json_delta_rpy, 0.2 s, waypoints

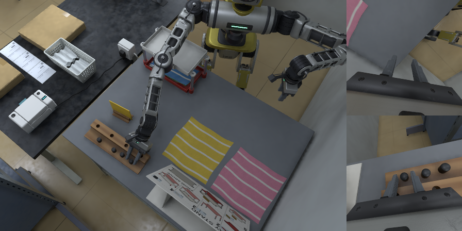R 741 -402 32, 66 -30 -69, -41 -91 0, 34. L 385 222 212, 0 0 -100, -100 -1 0, 41. Base. Camera 1080 -139 1236, -44 -8 -89, -17 99 -1

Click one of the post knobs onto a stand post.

{"right": {"position": {"x": 1.4, "y": -0.2, "z": -2.7}, "rotation": {"roll": -0.1, "pitch": 0.0, "yaw": 0.0}}}
